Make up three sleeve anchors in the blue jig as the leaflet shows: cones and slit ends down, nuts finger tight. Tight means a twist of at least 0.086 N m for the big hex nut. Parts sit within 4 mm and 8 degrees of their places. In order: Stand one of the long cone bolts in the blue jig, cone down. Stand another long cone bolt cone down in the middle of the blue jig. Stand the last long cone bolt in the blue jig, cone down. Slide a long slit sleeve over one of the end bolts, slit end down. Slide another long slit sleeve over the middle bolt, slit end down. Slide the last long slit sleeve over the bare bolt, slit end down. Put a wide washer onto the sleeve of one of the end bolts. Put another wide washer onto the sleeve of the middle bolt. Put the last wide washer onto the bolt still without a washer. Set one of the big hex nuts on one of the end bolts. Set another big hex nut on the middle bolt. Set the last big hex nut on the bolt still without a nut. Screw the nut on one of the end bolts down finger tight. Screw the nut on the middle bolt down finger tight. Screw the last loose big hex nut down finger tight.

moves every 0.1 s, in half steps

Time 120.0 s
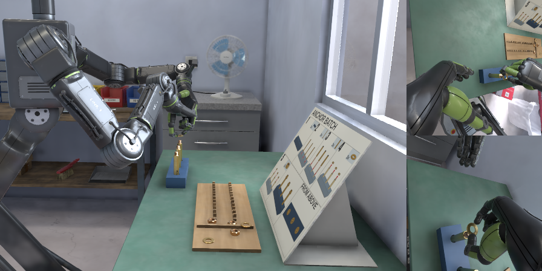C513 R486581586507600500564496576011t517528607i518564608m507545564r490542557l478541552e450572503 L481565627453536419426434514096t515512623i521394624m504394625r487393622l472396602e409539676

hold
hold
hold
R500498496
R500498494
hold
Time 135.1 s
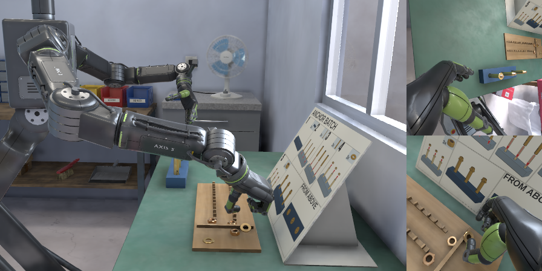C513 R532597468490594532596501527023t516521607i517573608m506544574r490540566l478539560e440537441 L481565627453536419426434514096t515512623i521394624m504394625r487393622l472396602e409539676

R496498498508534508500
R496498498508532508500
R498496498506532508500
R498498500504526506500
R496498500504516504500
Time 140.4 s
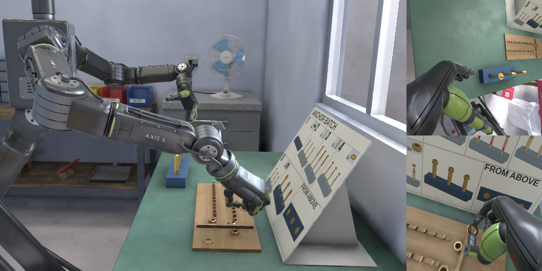C513 R531595469497591541600505495011t518528607i518563609m506545564r490541558l478540553e436531436 L481565627453536419426434514096t515512623i521394624m504394625r487393622l472396602e409539676

R479438537493490476500
R475428545491488472500
R474422551491484470500
R474420553491484468500
R474420553491484468500
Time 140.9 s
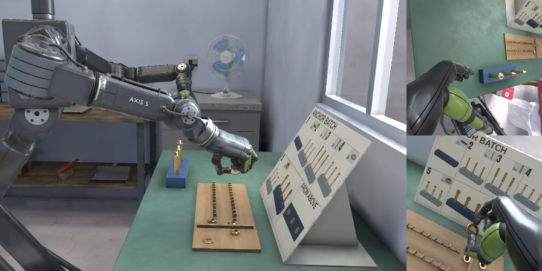C513 R525576481518593533597478508011t518528607i518563609m506545564r490541558l478540553e429516430 L481565627453536419426434514096t515512623i521394624m504394625r487393622l472396602e409539676

R472420555491484470500
R470422555491484470500
R468426557491482470500
R466432565489482472500
R462438573487484472500
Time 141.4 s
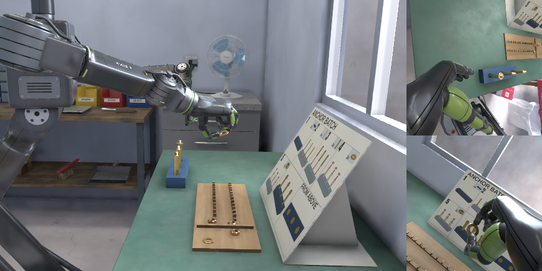C513 R518556497539588529585454525010t518528607i518563609m506545564r490541558l478540553e424505428 L481565627453536419426434514096t515512623i521394624m504394625r487393622l472396602e409539676

R458452583485484476500
R457468591483484482500
R457484595484486488500
R455498595482486495500
R455512595482484501500
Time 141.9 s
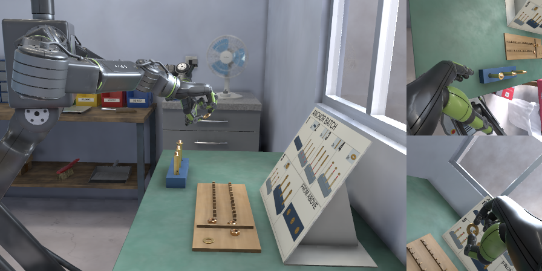C513 R507551521546586521575450544010t518528607i518562609m506545564r490541558l478540553e430517431 L481565627453536419426434514096t515512623i521394624m504394625r487393622l472396602e409539676

R457522595482484507500e570592552
R461536591482484513500
R463544585480484517500
R464554581481484523500
R466558579483482525500
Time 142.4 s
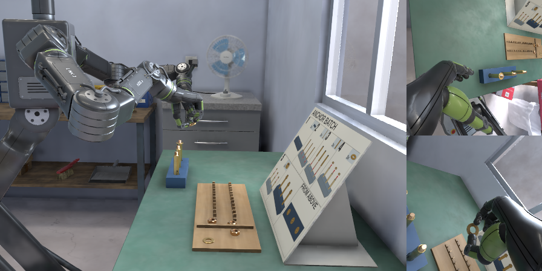C513 R497563544530595510573471562010t518528607i518562609m506545564r490541558l478540553e449539448 L481565627453536419426434514096t515512623i521394624m504394625r487393622l472396602e409539676

R466560577483482527500
R466560575483484527500
R468558573483484525500
R472554567485486522500
R478542551489488518500
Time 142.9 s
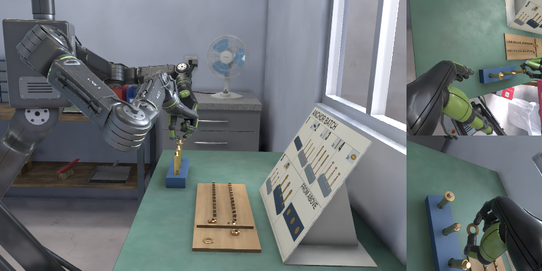C513 R488580563506600497566498575010t518528607i518562609m506545564r490541558l478540553e461550470 L481565627453536419426434514096t515512623i521394624m504394625r487393622l472396602e409539676

R483530535492492512500
R490514516496496506500
R496502504
hold
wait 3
R500500496
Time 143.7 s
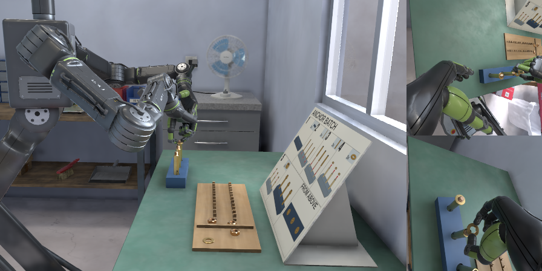C513 R487583567502600494564503577010t518528607i518562609m506545564r490541558l478540553e462552476 L481565627453536419426434514096t515512623i521394624m504394625r487393622l472396602e408539676

R502500496
hold
hold
hold
R494498496
R488500496
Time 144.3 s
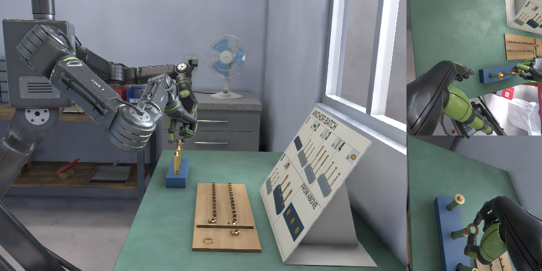C513 R487583566502600494564503577010t518528607i518562609m506545564r490541558l478540553e462552476 L481565627453536419426434514096t515512623i521394624m504394625r487393622l472396602e408539676

R490502496
R494504498
R498506498
R500506498
R500504498
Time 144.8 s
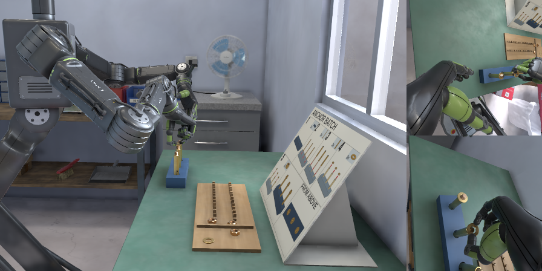C513 R486584566502600494564503577010t518528607i518562609m506545564r490541558l478540553e461553475 L481565627453536419426434514096t515512623i521394624m504394625r487393622l472396602e408539676

R500504498
R500506498
R498508498
R498508498
R498508498
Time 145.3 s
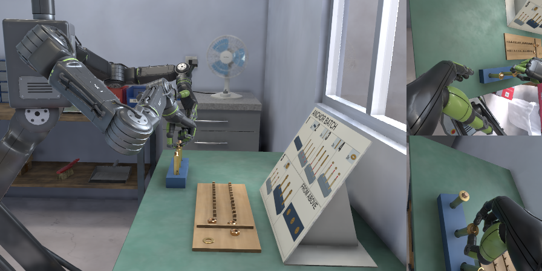C513 R486587566502600494564503577010t518528607i518562609m506545564r490541558l478540553e461554475 L481565627453536419426434514096t515512623i521394624m504394625r487393622l472396602e408539676

hold
hold
Rt500502499i501496498r500501500l500501499
Rt500501499i500498499l500501500
Rt500499500i500501500r500499500l500500501
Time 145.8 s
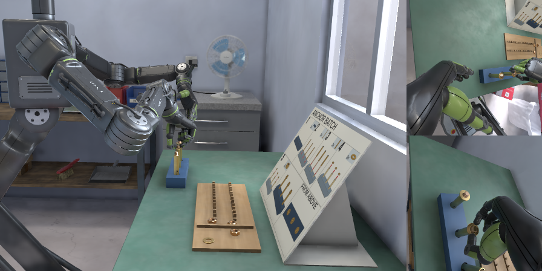C513 R486587566502600495564503577010t518529607i518563609m506545564r490542558l478541552e460554475 L481565627453536419426434514096t515512623i521394624m504394625r487393622l472396602e409539676

R498500498t500496501i500503500r500499500l500499501
Rt499494500i499506500l500499500
Rt499492500i498512499m500499504r500500503l500500502
Rt499495499i499508499m500499507r500499504l500500502
Rm500499507l501498503
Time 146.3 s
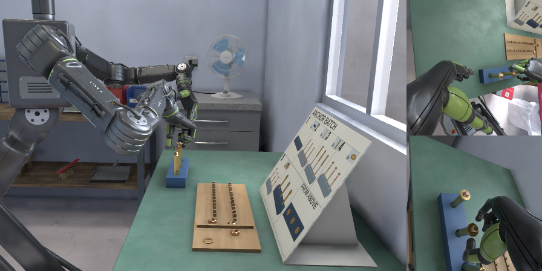C513 R486587566502600494564503577023t517520607i517573608m506543568r491541560l478540555e460554475 L481565627453536419426434514096t515512623i521394624m504394625r487393622l472396602e409539676

Rm500500505r500500502l501498503
Rm500500503r500500502l501499504
R498496500
R498482500r500500502
R500464498r500500502e516480502
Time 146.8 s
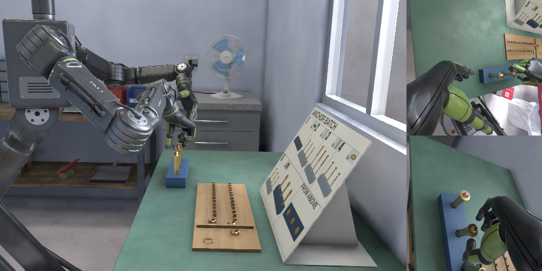C513 R486586566502600494564503577023t516520606i517574608m506543574r491540564l479539559e461554475 L481565627453536419426434514096t515512623i521394624m504394625r487393622l472396602e409539676

R502454492500500498500
R501456480500498496500r499500502
R506472450500492488500
R512492418497486478500
R515504400497484472500
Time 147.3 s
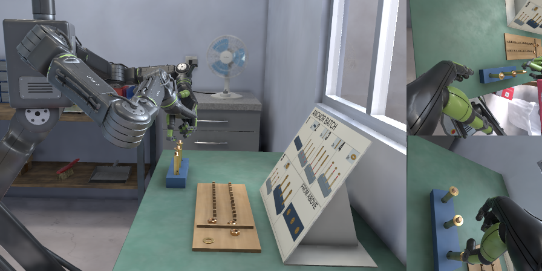C513 R488578556512599494560498580023t516520606i517574608m506543574r490540566l479539559e459547464 L481565628453536419426434514096t515512623i521394624m504394625r487393622l472396602e408539676

R515506396499482470500
R515506398499482472500
R515508398497482472500
R515508398497484472500
R517508395499484474500
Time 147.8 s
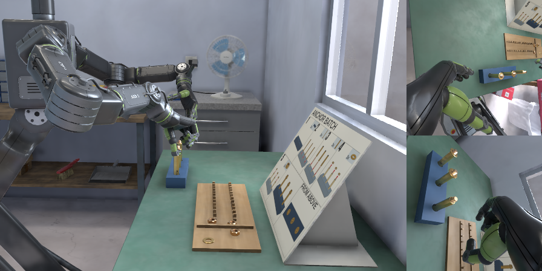C513 R493580529539592496544486589023t516520606i517574608m506543574r490540566l479539559e439531438 L481565627453536419426434514096t515512623i521394624m504394625r487393622l472396602e409539676

R517510395499482480500
R517512401498482488500
R516510423498486496500
R512508448500492500500
R509506458500494502500
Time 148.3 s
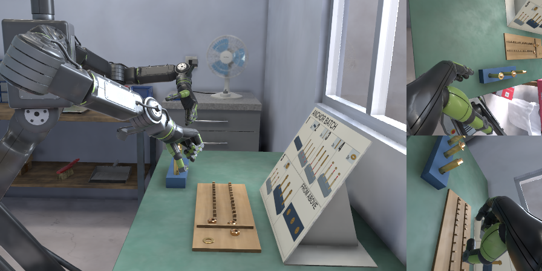C513 R498584506547588501529484594023t516520606i517574608m506543574r490540566l479539559e427513429 L481565627453536419426434514096t515512623i521394624m504394625r487393622l472396602e409539676

R509506458498494504500
R509506458496494504500
R509508458496494506500
R509508458498494510500
R509508460498492510500
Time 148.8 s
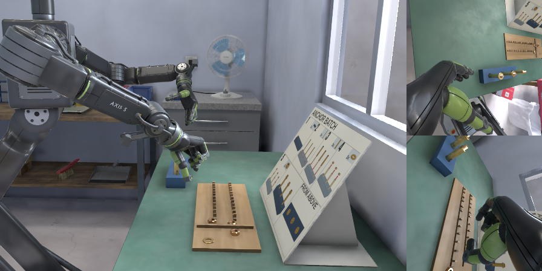C513 R500586495541591502525487596023t516520606i517574608m506543574r490540566l479539559e425510428 L481565627453536419426434514096t515512623i521394624m504394625r487393622l472396602e409539676

R509508460498492510500
R510512448496490514500
R518520425495486522500
R521524411495484526500
R523526405497482528500
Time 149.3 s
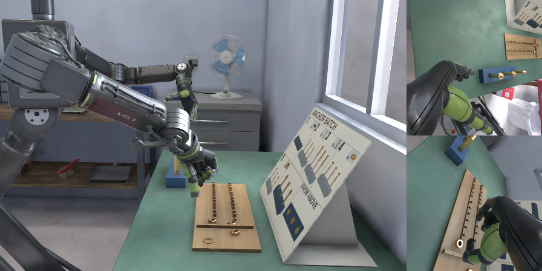C513 R504591478525597502515494599023t516520606i517574608m506543574r490540566l479539559e428514429 L481565627453536419426434514096t515512623i521394624m504394625r487393622l472396602e409539676

R521526405495482528500
R519524411495484528500e557550532
R516520423495486524500
R512514442495488518500
R505510464494494512500
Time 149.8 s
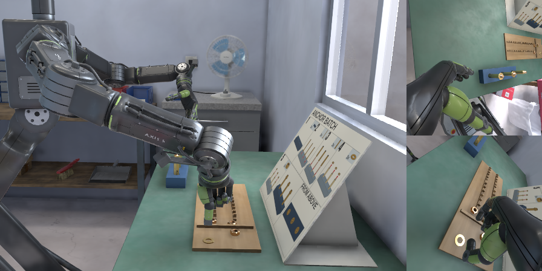C513 R509597456503600502501498600023t516520606i517574608m506543574r490540566l479539559e441526437 L481565627453536419426434514096t515512623i521394624m504394625r487393622l472396602e409539676

R502504484496498506500
hold
hold
R498498502498500500500
R498504502
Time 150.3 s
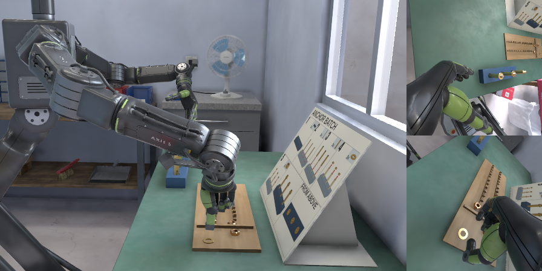C513 R510598453500600500501500600023t516520606i517574608m506543574r490540566l479539559e444528439 L481565627453536419426434514096t515512623i521394624m504394625r487393622l472396602e408539676

R498520504498498500500
R498534502
R498536502498498500500
R498528500
R496522500
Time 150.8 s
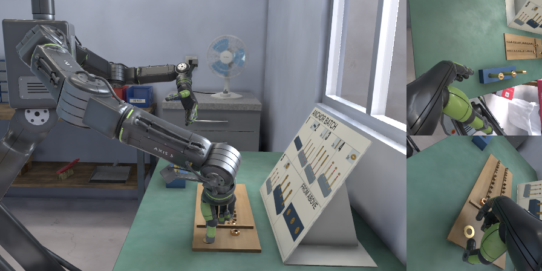C513 R510606454499600499499501600023t516520606i517574608m506543574r490540566l479539559e446532442 L481565627453536419426434514096t515512623i521394624m504394625r487393622l472396602e409539676

R496516502
R498514502
R498508500
hold
R498498502
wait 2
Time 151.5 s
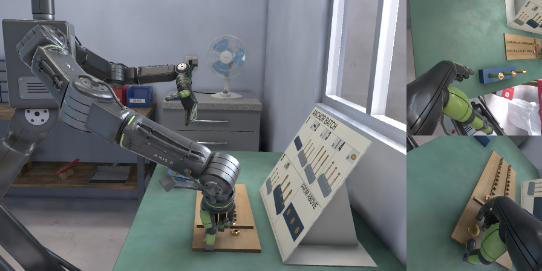C513 R510610454500600499499501600023t516520606i517573607m506543574r490540566l479539559e447534444 L481565627453536419426434514096t515512623i521394624m504394625r487393622l472396602e409539676

hold
Ri499500500
R498498504
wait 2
R496498502
Ri499500501
hold
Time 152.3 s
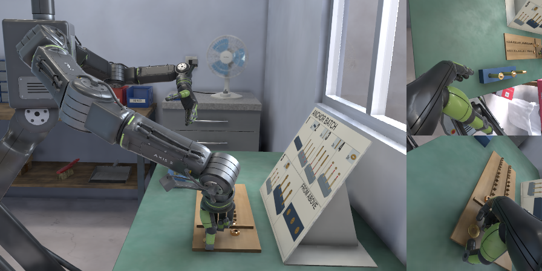C513 R510610454500600499499501600023t516520606i517573607m506543574r490540566l479539559e447534443 L481565627453536419426434514096t515512623i521394624m504394625r487393622l472396602e409539676

Ri499501501
R498502500
hold
hold
Rt500504500i500496501
R498500500
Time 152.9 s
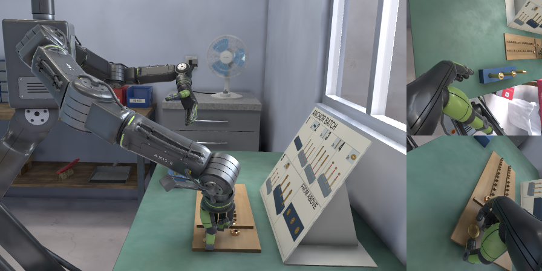C513 R510610454500600500499500600020t516522606i517571607m506543574r490540566l479539559e447534444 L481565627453536419426434514096t515512623i521394624m504394625r487393622l472396602e409539676

Rt501505500i501495500
Ri501495500
Ri501495500
R498498500t500502500i500496501
Rt500503500i500496501
